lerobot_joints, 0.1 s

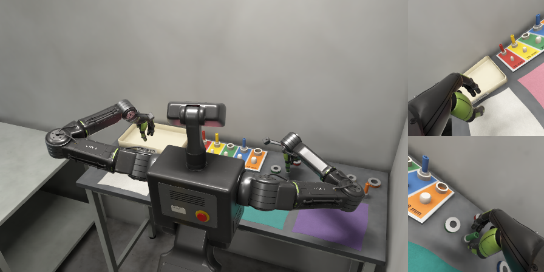R joints 59 56 -60 119 -134 81 -124, 489 -224 62, 0 0 -100, 100 0 0, 30, tips 15 24 125, 24 70 126, 7 69 125, -10 40 66, -21 39 60. L joints 47 104 -39 127 84 -58 33, 378 396 161, 0 0 -100, -100 1 0, 29, tips 15 -25 125, 24 -68 125, 6 -69 126, -10 -40 66, -21 -39 60. Torso joints 385. Base. Camera -885 -416 1172, 76 32 -57, 36 -93 -5
{"right_j1.pos": 59.5, "right_j2.pos": 55.5, "right_j3.pos": -59.8, "right_j4.pos": 118.5, "right_j5.pos": -133.6, "right_j6.pos": 80.8, "right_j7.pos": -123.5, "right_grip.pos": 32, "right_thumb_x.pos": 14.6, "right_thumb_y.pos": 24.1, "right_thumb_z.pos": 124.6, "right_index_x.pos": 24.1, "right_index_y.pos": 69.8, "right_index_z.pos": 125.8, "right_middle_x.pos": 6.5, "right_middle_y.pos": 69.4, "right_middle_z.pos": 125.0, "right_ring_x.pos": -10.0, "right_ring_y.pos": 40.4, "right_ring_z.pos": 66.0, "right_little_x.pos": -21.4, "right_little_y.pos": 39.1, "right_little_z.pos": 59.7, "left_j1.pos": 47.0, "left_j2.pos": 103.9, "left_j3.pos": -39.5, "left_j4.pos": 127.1, "left_j5.pos": 83.7, "left_j6.pos": -58.4, "left_j7.pos": 32.6, "left_grip.pos": 30, "left_thumb_x.pos": 15.3, "left_thumb_y.pos": -24.7, "left_thumb_z.pos": 124.8, "left_index_x.pos": 24.0, "left_index_y.pos": -68.3, "left_index_z.pos": 125.2, "left_middle_x.pos": 6.4, "left_middle_y.pos": -68.7, "left_middle_z.pos": 125.6, "left_ring_x.pos": -9.7, "left_ring_y.pos": -40.0, "left_ring_z.pos": 65.8, "left_little_x.pos": -21.3, "left_little_y.pos": -38.7, "left_little_z.pos": 59.9, "t1.pos": 385.1, "forward.pos": 0.0, "left.pos": 0.0, "turn_left.pos": 0.0}

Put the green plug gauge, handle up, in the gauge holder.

{"right_j1.pos": 59.1, "right_j2.pos": 55.6, "right_j3.pos": -60.0, "right_j4.pos": 118.4, "right_j5.pos": -134.0, "right_j6.pos": 80.4, "right_j7.pos": -123.4, "right_grip.pos": 32, "right_thumb_x.pos": 14.6, "right_thumb_y.pos": 23.6, "right_thumb_z.pos": 123.8, "right_index_x.pos": 24.1, "right_index_y.pos": 69.7, "right_index_z.pos": 125.8, "right_middle_x.pos": 6.5, "right_middle_y.pos": 69.6, "right_middle_z.pos": 125.1, "right_ring_x.pos": -10.0, "right_ring_y.pos": 40.4, "right_ring_z.pos": 66.1, "right_little_x.pos": -21.4, "right_little_y.pos": 39.2, "right_little_z.pos": 59.9, "left_j1.pos": 47.0, "left_j2.pos": 103.9, "left_j3.pos": -39.5, "left_j4.pos": 127.1, "left_j5.pos": 83.7, "left_j6.pos": -58.4, "left_j7.pos": 32.6, "left_grip.pos": 30, "left_thumb_x.pos": 15.4, "left_thumb_y.pos": -24.7, "left_thumb_z.pos": 124.8, "left_index_x.pos": 24.0, "left_index_y.pos": -68.1, "left_index_z.pos": 125.2, "left_middle_x.pos": 6.4, "left_middle_y.pos": -68.8, "left_middle_z.pos": 125.6, "left_ring_x.pos": -9.7, "left_ring_y.pos": -40.1, "left_ring_z.pos": 65.9, "left_little_x.pos": -21.1, "left_little_y.pos": -38.7, "left_little_z.pos": 59.9, "t1.pos": 385.1, "forward.pos": -0.1, "left.pos": -0.1, "turn_left.pos": 0.0}
